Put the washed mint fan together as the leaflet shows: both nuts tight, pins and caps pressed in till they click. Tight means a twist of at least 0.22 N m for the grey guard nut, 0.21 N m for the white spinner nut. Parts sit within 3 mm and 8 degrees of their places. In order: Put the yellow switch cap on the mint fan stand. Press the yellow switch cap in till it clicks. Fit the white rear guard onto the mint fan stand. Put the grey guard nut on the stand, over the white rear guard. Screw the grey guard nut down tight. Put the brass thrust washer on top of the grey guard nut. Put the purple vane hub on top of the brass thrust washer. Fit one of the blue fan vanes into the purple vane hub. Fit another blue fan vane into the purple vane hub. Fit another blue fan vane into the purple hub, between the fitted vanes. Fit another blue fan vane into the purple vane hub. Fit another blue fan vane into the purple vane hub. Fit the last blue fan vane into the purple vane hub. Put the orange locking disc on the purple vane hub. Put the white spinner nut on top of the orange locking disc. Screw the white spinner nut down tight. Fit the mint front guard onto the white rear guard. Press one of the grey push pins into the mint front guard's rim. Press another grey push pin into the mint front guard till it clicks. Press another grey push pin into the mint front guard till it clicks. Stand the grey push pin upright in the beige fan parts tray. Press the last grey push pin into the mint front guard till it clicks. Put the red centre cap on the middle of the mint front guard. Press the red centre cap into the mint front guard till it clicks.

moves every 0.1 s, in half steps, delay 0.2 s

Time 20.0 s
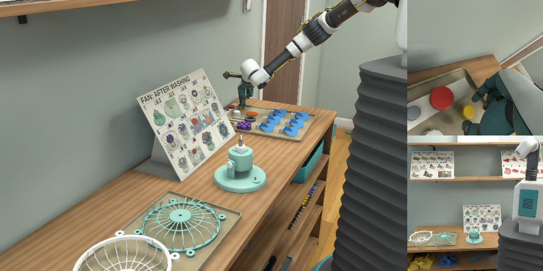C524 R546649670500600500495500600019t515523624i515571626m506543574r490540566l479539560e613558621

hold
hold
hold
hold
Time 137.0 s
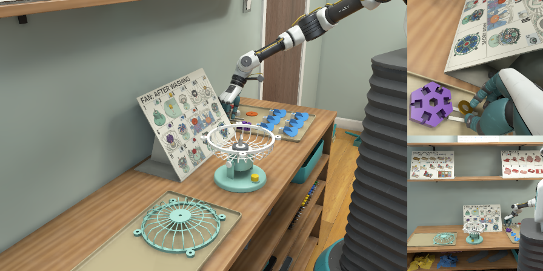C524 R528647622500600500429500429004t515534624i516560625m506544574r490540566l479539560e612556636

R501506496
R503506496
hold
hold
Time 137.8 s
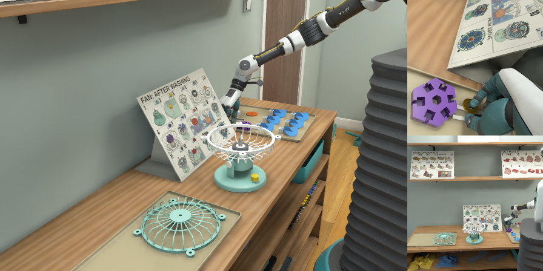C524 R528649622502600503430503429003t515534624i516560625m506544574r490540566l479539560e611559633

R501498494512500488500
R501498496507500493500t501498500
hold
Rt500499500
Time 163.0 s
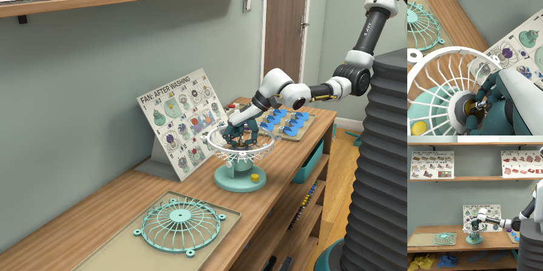C524 R528626513498600499400498502014t517526607i517566608m506545564r490542557l478541552e623586552

Rt500496499i500503500
Rt499494500i499506500
Rt499496500i499507500m500499504r500498503l500498502
Ri500504500m500500506r500498504l500499504
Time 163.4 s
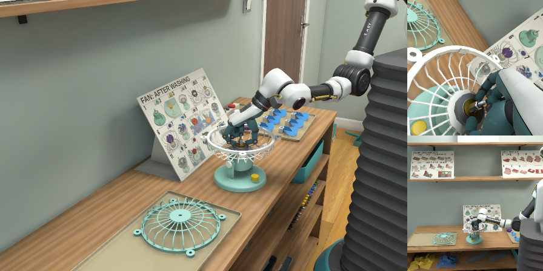C524 R528626514498600499400498502020t517522607i517569608m506545564r490542557l478541552e623586552

Ri500501499m500500506r500497504
R502494498t500501499m500500506r500498503l500500503
R502484500r500500502
R502472500r500500502l500500502
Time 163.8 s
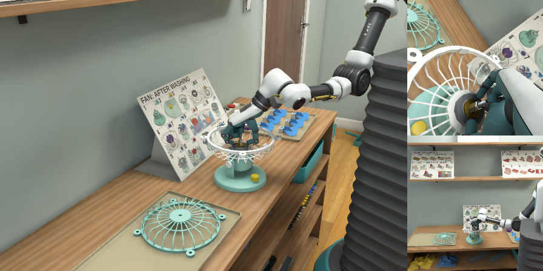C524 R528626513498600499400498502022t516521606i517572608m506544573r490539563l478540557e623586552

R502460500
R502450498r500500502l501500501
R502430498
R502418498m500500501r500501501
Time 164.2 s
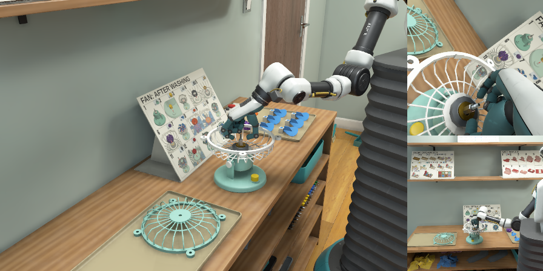C524 R528619514498600499400498502022t516521606i517572608m506544574r490539564l478540558e623586551

R502440498r500501501l500499501
R504476499
hold
R502496500
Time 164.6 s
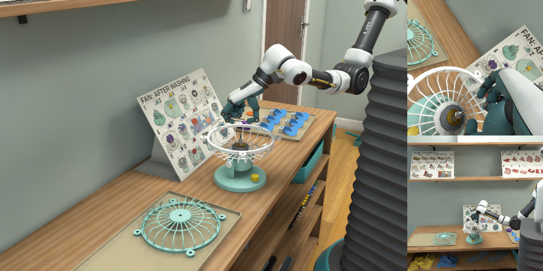C524 R528608513498600499400498502022t516522606i517572608m506544575r490540566l479539559e621584550

hold
Rt501498504i500504506m500500504
Rt501490514i501514515m499503522
Rt501478517i503525516m499524542
Rt500471511i504524509m500548542
Rt499479503i506516501m501556524
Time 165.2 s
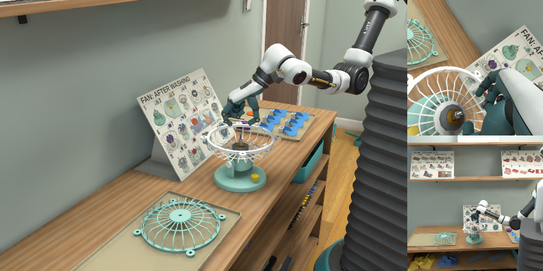C524 R528608513498600499400498502044t518510620i517589623m505549601r490540566l478539560e621584550

Rt498490499i505507499m501534506
Rt498496499m501518500
hold
hold
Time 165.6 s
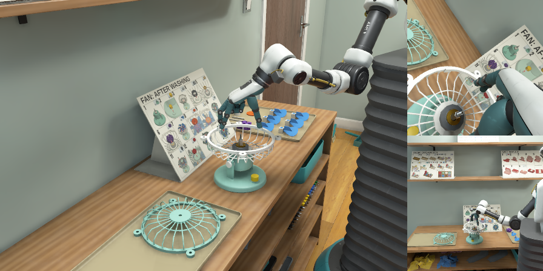C524 R527608513498600499400498502096t515488623i524605624m506605625r490540566l478539560e621584550

hold
R508496524500504500500t500509501i500494501m500494500
R511494551500508500500i500488501m500488500
R515492582500512500500t500508501i500489500m500488500
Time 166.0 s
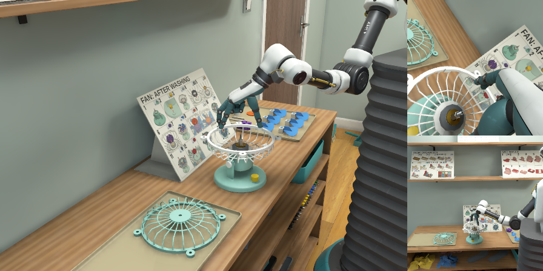C524 R528608517498600499400498504094t515493624i524601626m506603625r490540566l478539560e621585551

R520492599500514500500t500506500m500495500
R521500614500516498500m500497500
R518508618500518498500t500508501i500499501m500496500r500500499l501500499
R514522619502518498500t500501500i500500501m500498500r499500500l501500500
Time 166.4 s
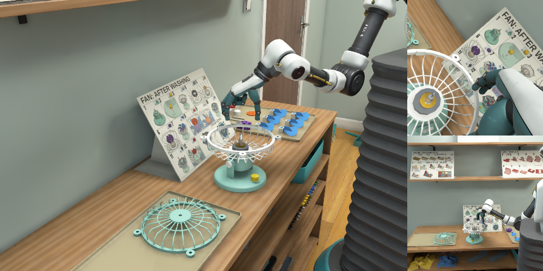C524 R532608538498600499401499514077t515501624i524592625m506594625r490540566l478539560e623590567

R511532612502518498500i499500500r500500501
R513540612500528498500i500500499r500500501
R513542611500538500500
R515546611502546500500
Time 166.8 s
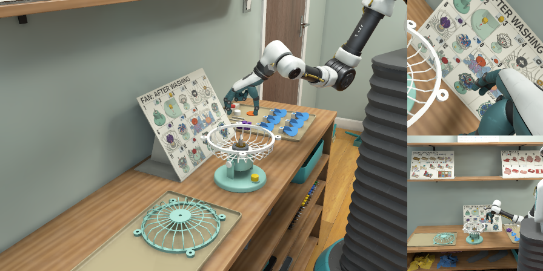C524 R534614559499600499404500528075t515502624i523592625m506592625r490540566l479539560e625590592

R517548611502552500500
R517546611500556500500
R517546613500556498500
R517546611500556498500
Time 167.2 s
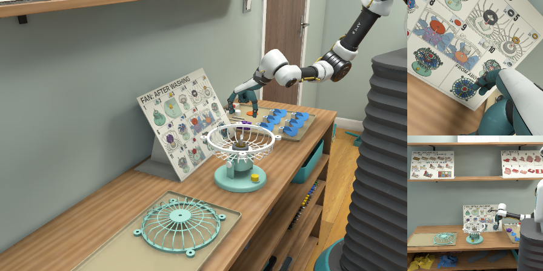C524 R538626586499600499423500564076t515502624i524592625m506592625r490540566l479539560e627586609

R516546609500554500500
R514540596502550500500
R512532584502542498500
R511522561500532498500
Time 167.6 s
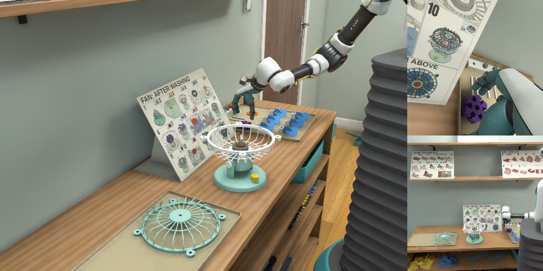C524 R541636608500600500452500588076t515502624i524592625m506592625r490540566l479539560e627580620

R508516542500522500500
R504508521502512500500
hold
R500496498500500500500
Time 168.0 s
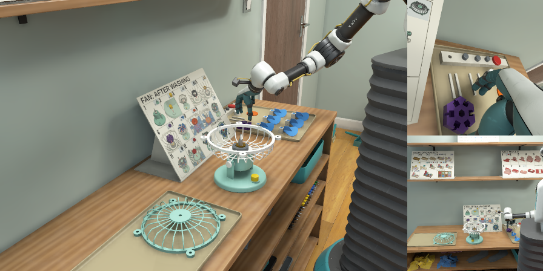C524 R542639616500600500465500594076t515502624i524592625m506592625r490540566l479539560e626578623

hold
hold
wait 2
R499498496
hold
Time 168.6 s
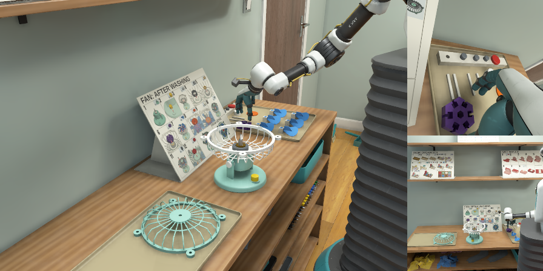C524 R542639616500600500465500594076t515502624i524592625m506592625r490540566l479539560e626577623

hold
hold
R500516498
R500534498
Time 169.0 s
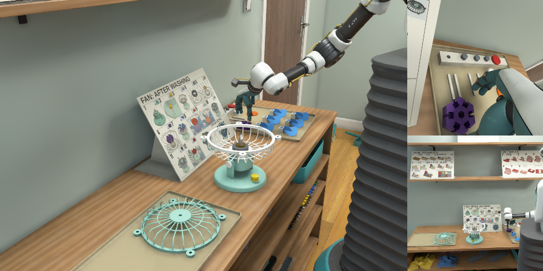C524 R542639616500600500465500594076t515502624i524592625m506592625r490540566l479539560e626578623

R501538496
R501530496
R500524498
R502518498
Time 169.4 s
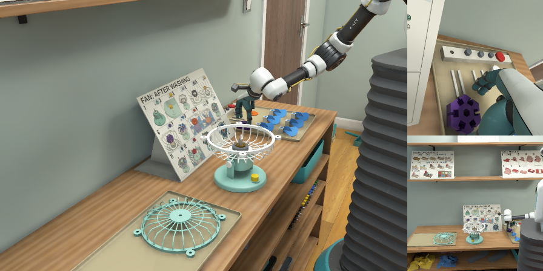C524 R542646615500600500465500594076t515502624i524592625m506592625r490540566l479539560e627581618

R500508498
hold
hold
hold
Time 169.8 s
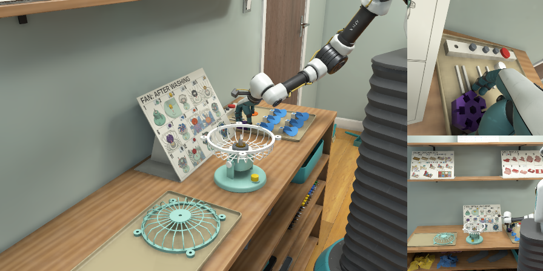C524 R542650615500600500465500594076t515502624i524592625m506592625r490540566l479539560e627582616

Rt500506500i500494500m500495500
hold
Rt500505500i500494500m500495500
Rt500505500i500494500m500495500
Rt500505500i500494500m500495500
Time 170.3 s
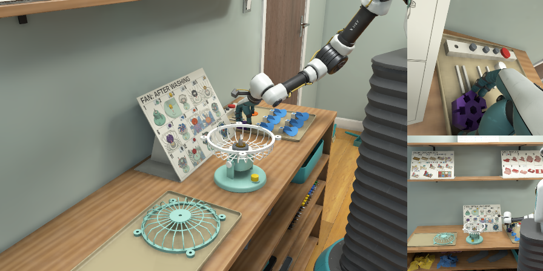C524 R542649616500600500465500594064t515507624i524586625m506586625r490540566l479539560e627582616

Rt500505500i500494500m500495500
Rt499500500i500499500m500495500
Rt500503500i500498500m500499500r500500499
Rt500511499i499495500m500497499r500500498l500500498
Rt501518499i499492500m500494499r500500497l500500497
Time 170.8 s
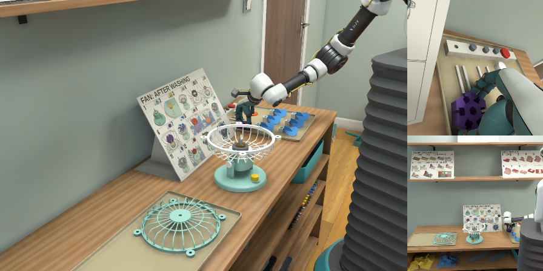C524 R542649616500600500465500594058t515510624i524582625m506582625r490540566l479539560e627582616

Rt501518498i499491499m500492498r500500497
Rt501518498i499489499m500490498r500500497l501501497
Rr500500497
Rr500500497l501501498
Rr500500497l500500498
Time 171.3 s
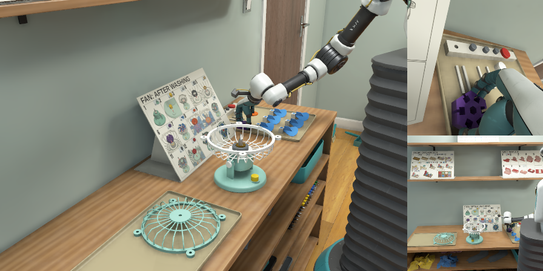C524 R542649616500600500465500594055t515512624i524582625m506582625r490540561l479540555e627582616

hold
Rr500501497l500500498
hold
R500494498
R500486498r500501499l500501499
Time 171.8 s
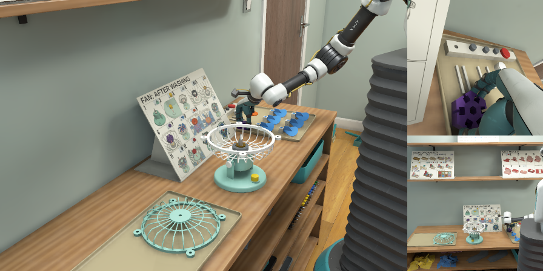C524 R542649616500600500465500594055t515512624i524581625m506582625r490540558l479540553e627582616

R500476500
R502466500
R500460498r499501499l500501499
R500460498
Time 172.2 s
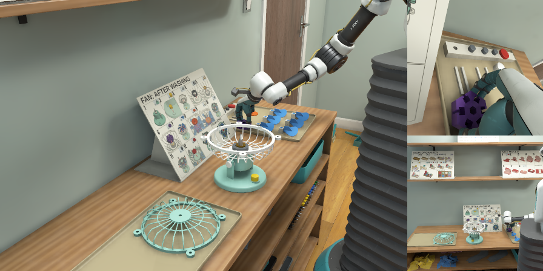C524 R542646616500600500465500594055t515512624i524581625m506581625r490541557l478541551e627581618

R500468498
hold
hold
hold
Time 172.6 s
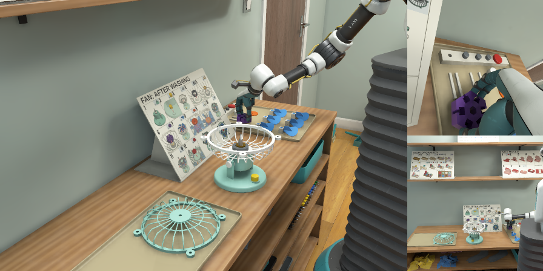C524 R542640615500600500464500593055t515512624i524581625m506581625r490542556l478542551e626578622

R498486477500492500500
R493476454500484500500
R487464428500474500500
R486456412500468500500
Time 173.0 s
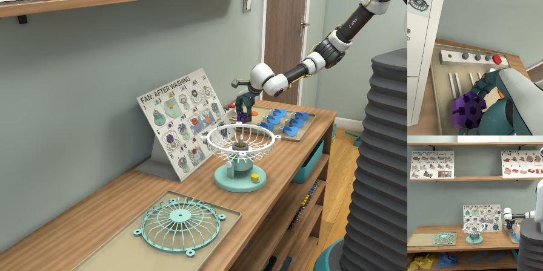C524 R541638611500600500460500591055t515512624i524581625m506581625r490542556l478542551e626579620

R486448402500466500500
R485444399500466502500
R487440400500466502500
R488438402500466500500
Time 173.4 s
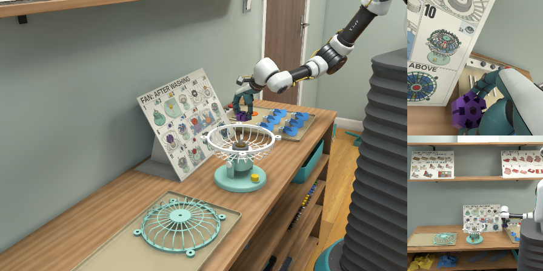C524 R538628592500600500439500579055t515512624i524581625m506581625r490542556l478542551e625585610

R490434402500468500500
R491434400500470500500
R491440397498470500500
R490450394498472500500
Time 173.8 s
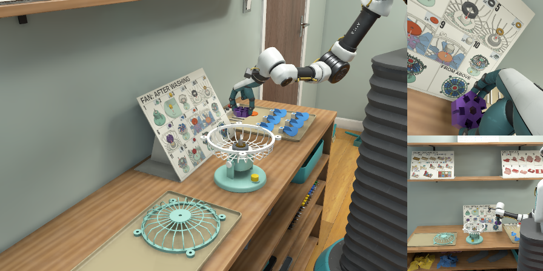C524 R535617574500600500424500565055t515512624i524581625m506581625r490542556l478542551e623589594

R489460390500474500500
R489470388500478500500
R489480386500480502500
R487490386498482502500
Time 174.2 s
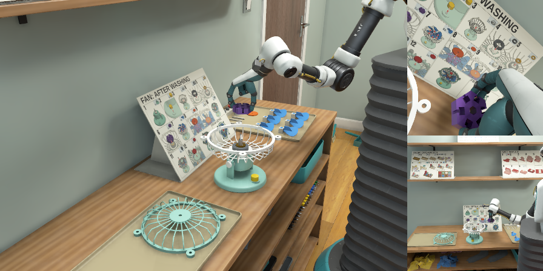C524 R532607549500600499412500547055t515512624i524581625m506581625r490542556l478542551e620589572

R487498386498484500500
R489502390500486500500
R492506403500488502500
R493506419498490502500
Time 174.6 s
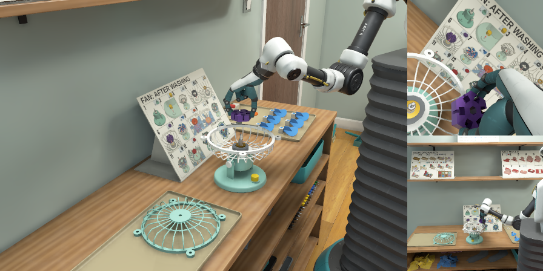C524 R529606528501600499407501538055t515512624i524581625m506581625r490542556l478542551e619584552

R496508446498492502500
R500514467t502518498i500490499m499492499r500501500
R503524486
R503528496
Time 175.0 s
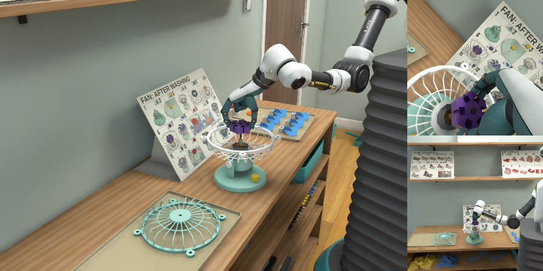C524 R527609513500600499405500531055t515512624i524581625m506581625r490542556l478542551e619581544

R502518500
hold
R502496498
hold
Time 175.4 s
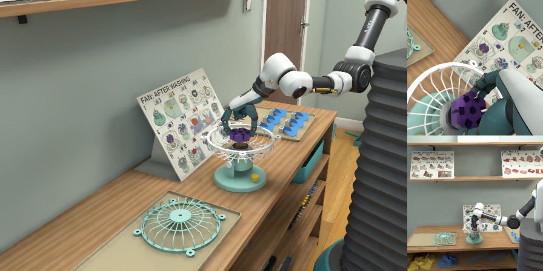C524 R527614512500600498405500531055t516512625i524581625m506581625r490543556l478542551e620581544

hold
hold
R504496501
R506496503
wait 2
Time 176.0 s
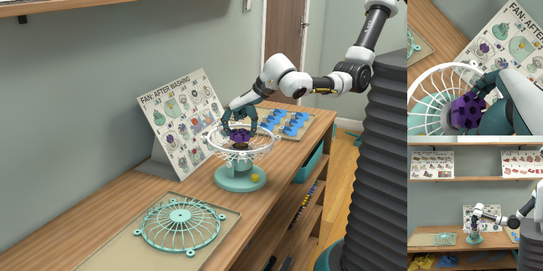C524 R528614512500600498405500531055t516512625i524581625m506581625r490543556l478542551e620582544

Rt500518497
hold
R502496498502498500500
R502498498
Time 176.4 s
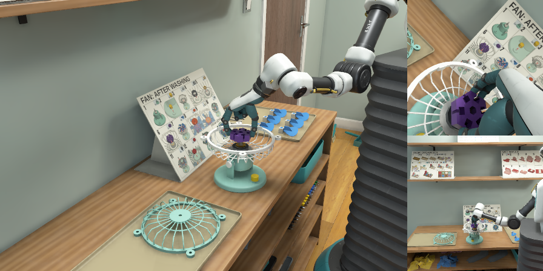C524 R528614512500600498405500531055t515512624i524581625m506581625r490543556l478542551e620582545

R502502498502500498500
R502504498502500500500
R502502498
R504504499
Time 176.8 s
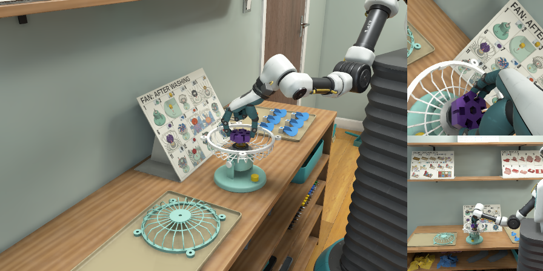C524 R527615512500600500405500530055t515512624i524581625m506581625r490543556l478542551e620581544

hold
hold
R502496500
hold
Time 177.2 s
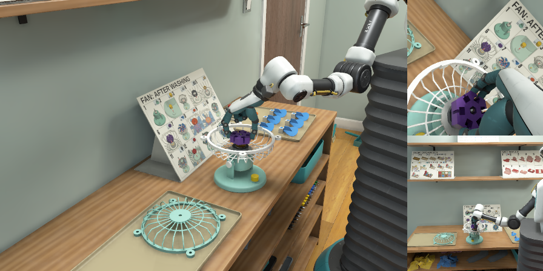C524 R528616512500600500405500530055t515512624i524581625m506581625r490543556l478542551e620582544

hold
R502504500
R502510500
R504514501
R504512501
R502508500
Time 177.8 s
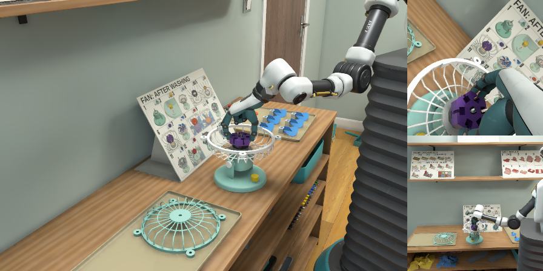C524 R527618512500600500405500530055t515512624i524581625m506581625r490543556l478542551e620582545

hold
hold
hold
Rt501509500i499495500m500496500
Rt499500500i500500501m500499500
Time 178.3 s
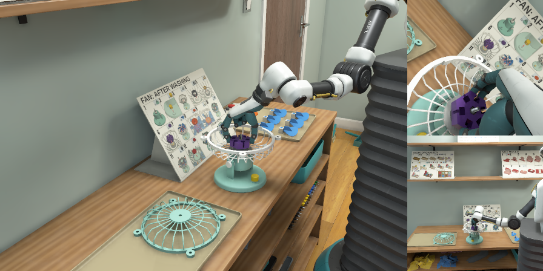C524 R527619512500600500405500530056t515510624i524582626m506582626r490543556l478542551e620582545

Rt500498500i500502500m500502500
Rt500496500i500504500m500504500
R504498499t500493500i500508500m500508500r500499502l500499501
Ri500506500m500506500r500497503l501497503
Rt500497500r500498506l500499504
Rt500501500r500499504l500499503
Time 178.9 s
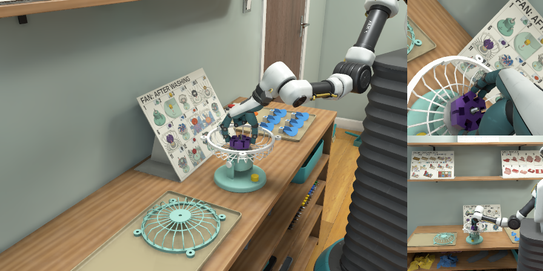C524 R527620512500600500405500530070t515504624i524589626m506589626r490541558l478540552e621582545

R502490500t500501500l501499505
R502478500r500500502
R502470500r500500502l501500504
R504468499r500500502l500500502
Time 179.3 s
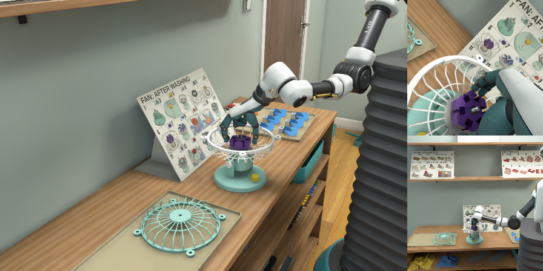C524 R527618512500600500405500530071t515504624i524589626m506589626r490540562l479539558e620582545

R502462498r500500502
R502452498r500500502
R502458498
R504476501r500500501
